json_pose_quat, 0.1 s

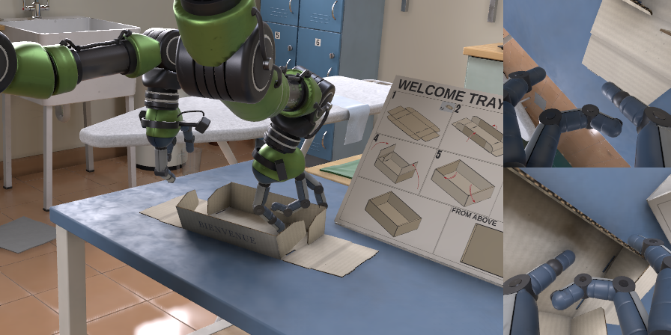R 573 -66 23, 24 -15 -96, 66 -70 27, 21, tips 0 -22 144, 12 54 148, -12 -22 98. L 530 180 80, 48 20 -85, -79 -33 -52, 24, tips 0 26 145, 12 -54 147, -12 23 102. Base. Camera -460 -764 504, 76 58 -30, 62 -78 5
{"right": {"position": [0.573, -0.066, 0.023], "rotation": [0.116, 0.919, 0.367, 0.083], "gripper": 0.021, "thumb": [0.000, -0.022, 0.144], "index": [0.012, 0.054, 0.148], "middle": [-0.012, -0.022, 0.098]}, "left": {"position": [0.530, 0.180, 0.080], "rotation": [0.226, -0.800, 0.535, -0.149], "gripper": 0.024, "thumb": [0.000, 0.026, 0.145], "index": [0.012, -0.054, 0.147], "middle": [-0.012, 0.023, 0.102]}, "base": [0.000, 0.000, 0.000]}

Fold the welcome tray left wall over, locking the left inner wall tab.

{"right": {"position": [0.574, -0.068, 0.010], "rotation": [0.124, 0.919, 0.365, 0.086], "gripper": 0.033, "thumb": [0.000, -0.034, 0.148], "index": [0.012, 0.053, 0.148]}, "left": {"position": [0.533, 0.192, 0.069], "rotation": [0.221, -0.701, 0.659, -0.162], "middle": [-0.012, 0.022, 0.097]}}
